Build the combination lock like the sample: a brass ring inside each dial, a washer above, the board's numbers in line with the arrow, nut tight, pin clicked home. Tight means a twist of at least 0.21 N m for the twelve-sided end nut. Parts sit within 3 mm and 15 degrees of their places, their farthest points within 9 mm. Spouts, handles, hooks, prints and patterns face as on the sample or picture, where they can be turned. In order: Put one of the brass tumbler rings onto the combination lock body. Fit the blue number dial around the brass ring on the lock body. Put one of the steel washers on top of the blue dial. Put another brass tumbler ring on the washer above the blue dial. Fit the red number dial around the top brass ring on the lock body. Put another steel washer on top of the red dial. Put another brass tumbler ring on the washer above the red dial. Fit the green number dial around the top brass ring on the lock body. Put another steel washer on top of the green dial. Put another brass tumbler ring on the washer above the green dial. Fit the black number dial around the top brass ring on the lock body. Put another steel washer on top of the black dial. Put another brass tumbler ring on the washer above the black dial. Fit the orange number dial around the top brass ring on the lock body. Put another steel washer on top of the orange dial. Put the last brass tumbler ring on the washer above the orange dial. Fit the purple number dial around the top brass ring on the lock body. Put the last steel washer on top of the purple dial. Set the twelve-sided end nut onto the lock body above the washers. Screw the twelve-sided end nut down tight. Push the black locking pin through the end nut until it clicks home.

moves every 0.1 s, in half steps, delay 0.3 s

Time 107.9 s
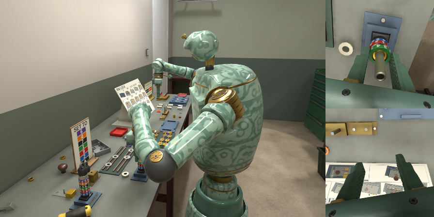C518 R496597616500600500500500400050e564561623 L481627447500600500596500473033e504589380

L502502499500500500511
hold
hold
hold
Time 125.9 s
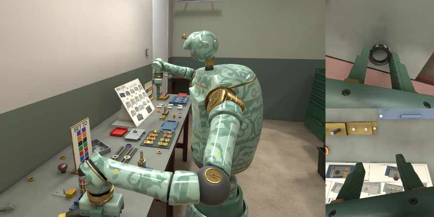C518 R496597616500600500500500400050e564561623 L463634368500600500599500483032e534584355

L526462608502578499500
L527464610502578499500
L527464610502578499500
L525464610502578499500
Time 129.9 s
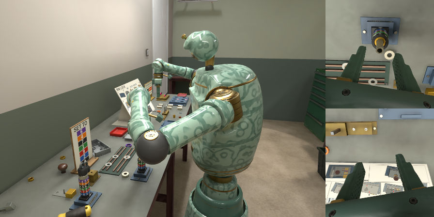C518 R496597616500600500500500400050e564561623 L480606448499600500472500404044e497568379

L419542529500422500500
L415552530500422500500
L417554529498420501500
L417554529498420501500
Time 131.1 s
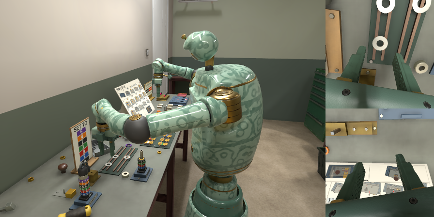C518 R495597616500600500500500400050e564561623 L440630462501600500597499475044e485572405

hold
L504524499
L506544498
L506548498
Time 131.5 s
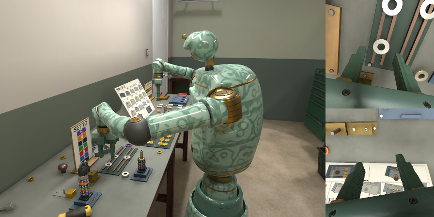C518 R496597616500600500500500400050e564561623 L440631462500600500597500478044e485573405

L504536499
L502520499
hold
hold
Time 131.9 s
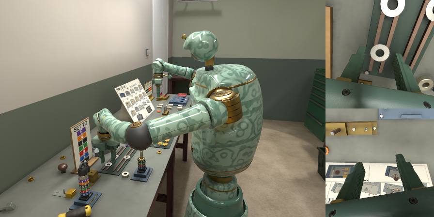C518 R495597616500600500500500400050e564561623 L441640462500600500597500477044e486578405

hold
L500498500500500500482
hold
hold
hold
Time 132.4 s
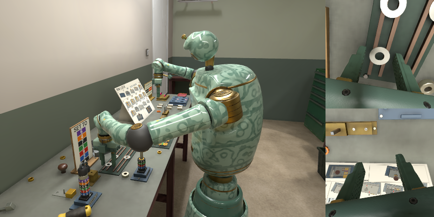C518 R496597616500600500500500400050e564561623 L441641462500600500597500477041e486578405

L502484499
L502458499
L502430499
L502410499
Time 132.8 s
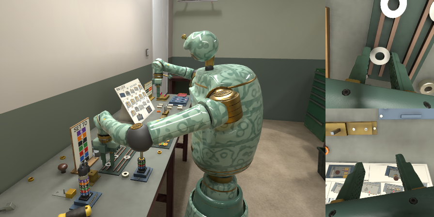C518 R495597616500600500500500400050e564561623 L441640462500600500597500477030e486578405

L518406495
L540416487
L564434478
L579450472
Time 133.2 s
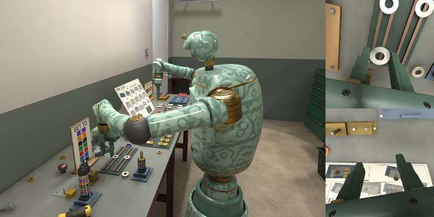C518 R495597616500600500500500400050e564561623 L443621461499600500597501477030e485568402

L589458470
L591462470
L593464469
L593464469
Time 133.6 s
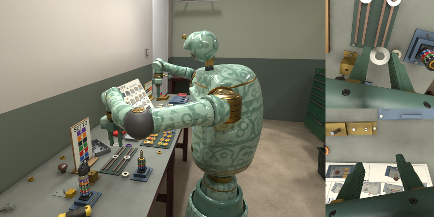C518 R496597616500600500500500400050e564561623 L457611456499600500597501477030e489560391

L583466471e529472459
L570472476e525478469
L547482484e516484481
L523492493e506492493
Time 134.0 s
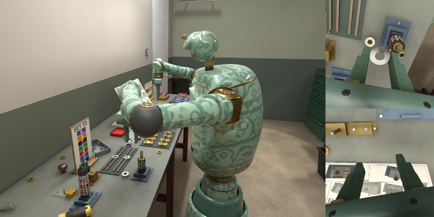C518 R496597616500600500500500400050e564561623 L475604450499600500597501477030e495553380

hold
hold
hold
L502524495
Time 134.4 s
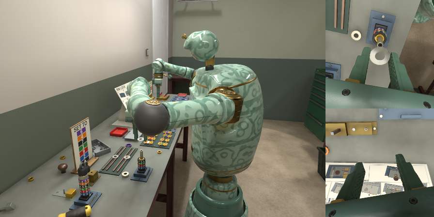C518 R495597616500600500500500400050e564561623 L481602448500600500597500477030e497551377

L502548493
L502554493
L500546496
L501534497
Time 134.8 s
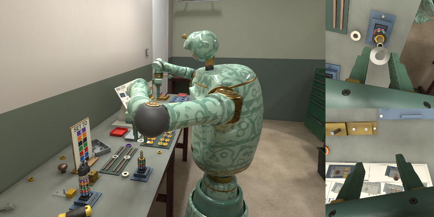C518 R496597616500600500500500400050e564561623 L481606447500600500597500477030e498554377

L502528499
L502530499
L502538499
L501542497
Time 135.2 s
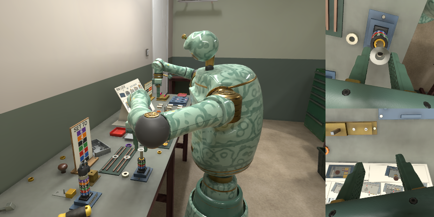C518 R496597616500600500500500400050e564561623 L481615447500600500597500477030e498560376

L499540498
L500526500
L502514499
hold
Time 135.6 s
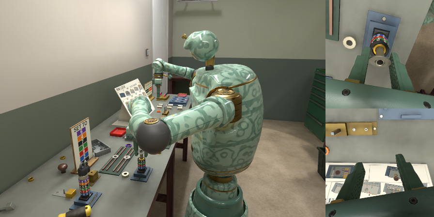C518 R496597616500600500500500400050e564561623 L481621447500600501597500477031e498565376

hold
L502482499
L500456500
L500428500
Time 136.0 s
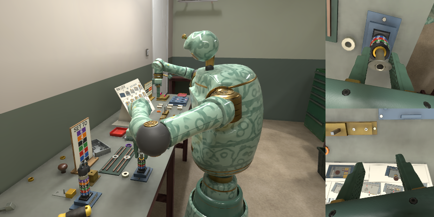C518 R496597616500600500500500400050e564561623 L482622447500600501597500477030e498565376

L501416502e497446503
L501422504e497450508
L502442506e495460510
L501468504
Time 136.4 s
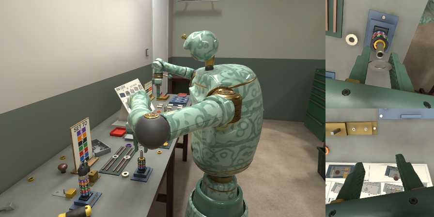C518 R496597616500600500500500400050e564561623 L482609447500600501597501477030e498557376

L501488502
hold
hold
hold
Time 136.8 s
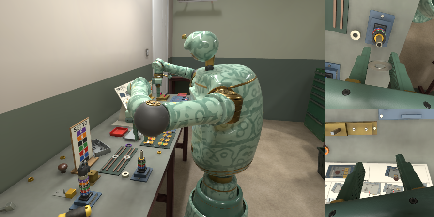C518 R496597616500600500500500400050e564561623 L482602448500600500597500477030e498551377

hold
hold
L500502500
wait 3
L500508494486500503500
L498520490474500505500
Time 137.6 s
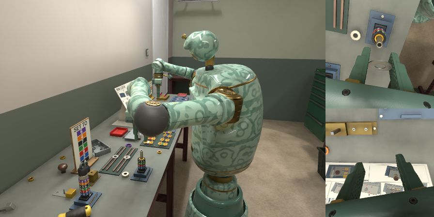C518 R496597616500600500500500400050e564561623 L482602448500600500597500477030e497551377

L498530490469500508500
L498538490467500508500
L500540489467500508500
L500538489469502508500
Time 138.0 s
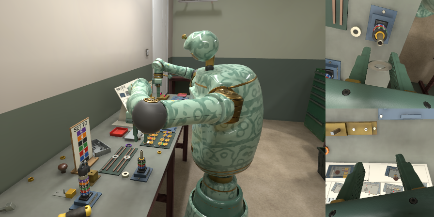C518 R496597616500600500500500400050e564561623 L481606446497599486597500477030e494549382

L500534489468500506500
L498530490468500506500
L499522492469500508500
L499516492471500507500
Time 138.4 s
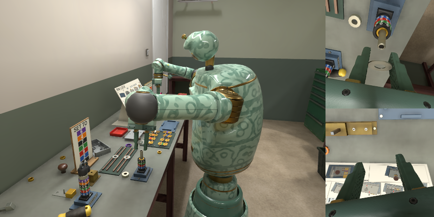C518 R496597616500600500500500400050e564561623 L481614444492593463597500477030e488547394

L500508496481500505500
L501502497
hold
hold
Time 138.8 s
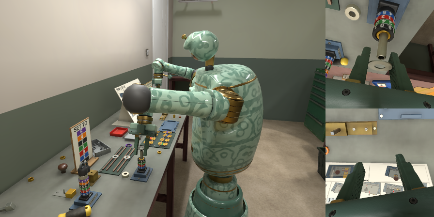C518 R496597616500600500500500400050e564561623 L480618443488583446597500477030e485544405

L501502502e499510496
L501506502
L501510502
L500512500
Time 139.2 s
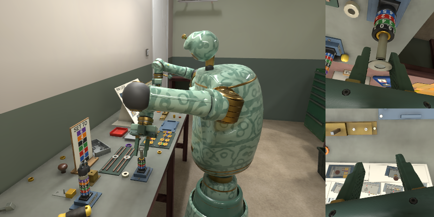C518 R496597616500600500500500400050e564561623 L480618443487583446597500477030e485544405

L502514499
L502514499
hold
hold
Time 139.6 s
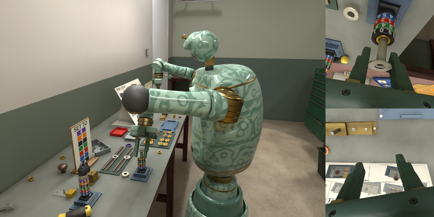C518 R496597616500600500500500400050e564561623 L480620443487583446597500477030e484547406

hold
L500500500500500500510
L500500500500500500508
hold
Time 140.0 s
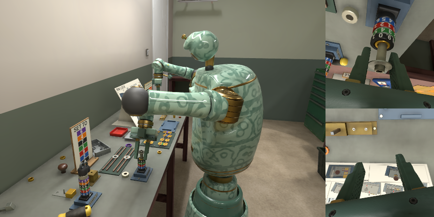C518 R496597616500600500500500400050e564561623 L480621443487583446597500477030e484548406

hold
L502480499
L502450499
L501420502
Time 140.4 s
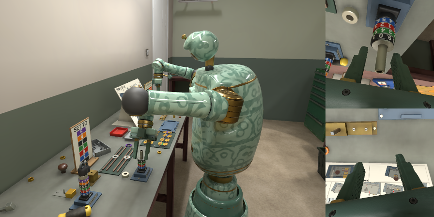C518 R496597616500600500500500400050e564561623 L480621443487583446597500477038e484548406

L501398502e521422494
L509414522506500498500e517436504
L522456558514500497500e503470525
L531504589525500493500e486518535
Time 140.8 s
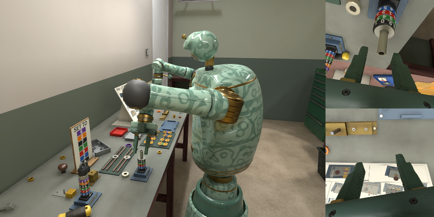C518 R496597616500600500500500400050e564561623 L480607443487583446597500477038e487536405

L536534602537500490500e478558526
L537552604545500489500
L538556605550500490500
L539556607549498488500
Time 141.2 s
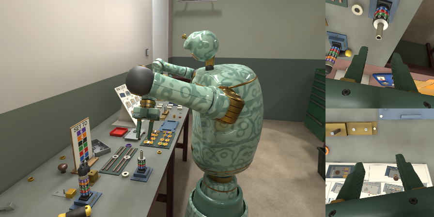C518 R496597616500600500500500400050e564561623 L486604459491591460597500477038e485537410

L539556607545498489500e490608519
L536558602534500494500e493600539
L534562594518500497500
L528566573
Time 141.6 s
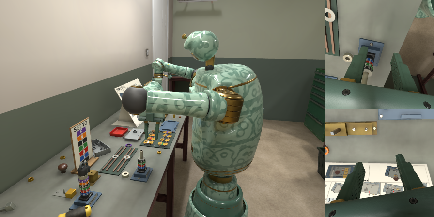C518 R496597616500600500500500400050e564561623 L493614478498599488597499477038e482556414

L517570545
L509558518
L503532503
hold
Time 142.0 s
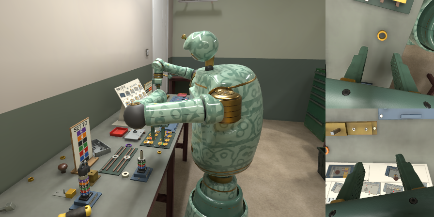C518 R496597616500600500500500400050e564561623 L499627495500600499597500477038e482569425

hold
hold
L502522493
L501544487
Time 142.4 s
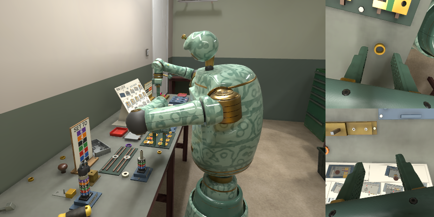C518 R496597616500600500500500400050e564561623 L499633496500600500597500477038e483573426

L500548489e512544487
L500536496
L502520499
hold
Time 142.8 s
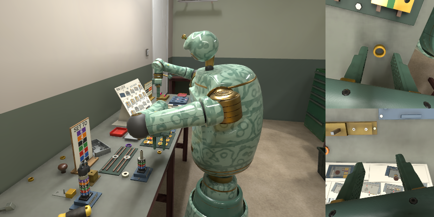C518 R496597616500600500500500400050e564561623 L499640494500600500597500477038e484578424

L500500500
hold
L500498500500500500462
hold
hold
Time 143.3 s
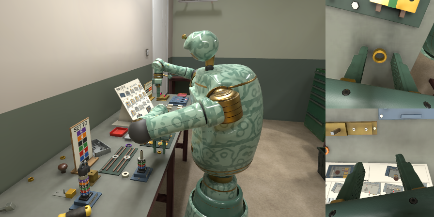C518 R496597616500600500500500400050e564561623 L499642494500600500597500477038e485581424

hold
L502494499
L502468499
L500436500
L499408498
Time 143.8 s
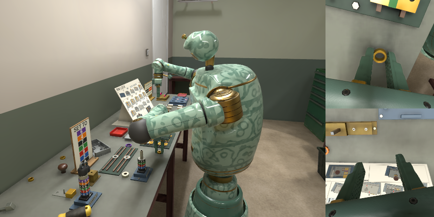C518 R496597616500600500500500400050e564561623 L499642494500600500597500477020e485580424

L497396493
L487406466e493432464
L476426436
L469448411
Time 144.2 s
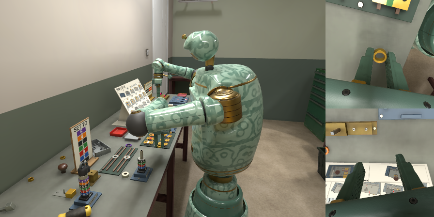C518 R496597616500600500500500400050e564561623 L499625494500600500597500477020e482566423

L464460400
L462466399
L461468397
L461468397500500500500e544492396
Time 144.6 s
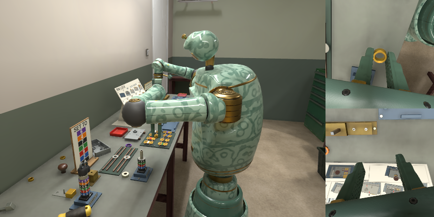C518 R495597616500600500500500400050e564561623 L493613478500600500597500477020e483558406

L464470398e548496407
L469474411
L473480429
L484488459
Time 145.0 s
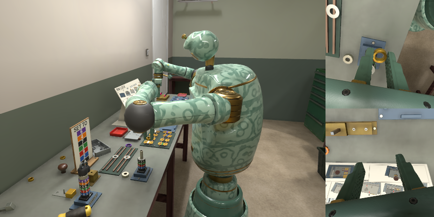C518 R496597616500600500500500400050e564561623 L485606457500600501597500477020e492556385

L494496483
hold
hold
L501528497
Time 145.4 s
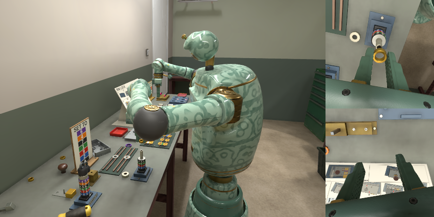C518 R496597616500600500500500400050e564561623 L482603448500600500597500477020e497554377

L502556495
L501568497
L502562499
L502554499
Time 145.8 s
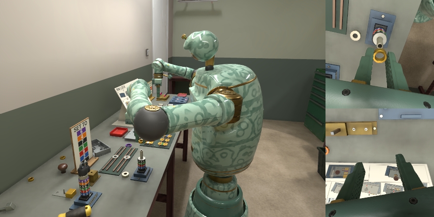C518 R496597616500600500500500400050e564561623 L482609447500600500597500477020e497558377

L502546499
L500528500
hold
hold
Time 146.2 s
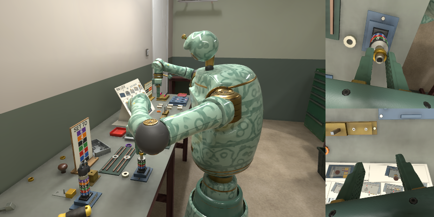C518 R496597616500600500500500400050e564561623 L482620447500600500597500477020e498567377

R498512524500510500500 L502500499500500500530
R498526550500520500500 L502494499
R498540574500528500500e507510497 L500468500
R498544586501532502500e503512497 L499436496
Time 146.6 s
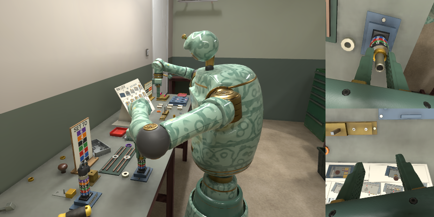C518 R495597617500600500497500400050e564561623 L482622447500600500597500477035e498567377

R498546591501534502500e499510498 L502420476
R498546591501534502500e494504500 L503422452
R500548590503536501500e485500501 L506446421
R498548591503536501500e479498501 L505472400
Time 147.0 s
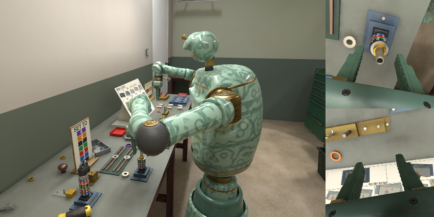C518 R495605632500600499479499402050e564563623 L481614447500600500597500477050e499560375

R496546591503534501500e468496501 L505484389
R498546591503534501500e460492502 L507488388
R498554584503536501500e451490499 L507488388
R498562574503534501500 L506488386
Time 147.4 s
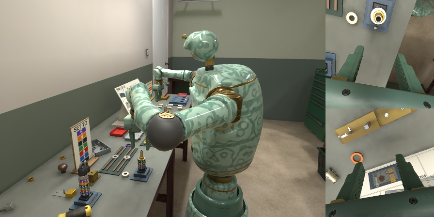C518 R495616650500600499455499411050e560562623 L482604430500600500597500477050e513556361

R496562551503530501500 L506488386
R498556524503524501500 L506488386
R498534507 L506488386498500501500
R499512503501504502500 L507488388
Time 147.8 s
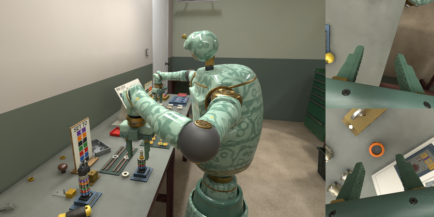C518 R494629667500600499433500426050e549560623 L484601404500600500597500477050e532556351

L507488388
R500500500 L506488391500500500500
L504488404
L503492424
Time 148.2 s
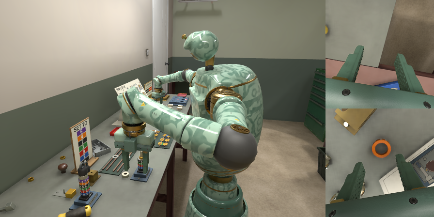C518 R494634668500600500429500430050e547560623 L485598381500600500597500477050e548556347

L503496456
L501498485498500501500
hold
hold
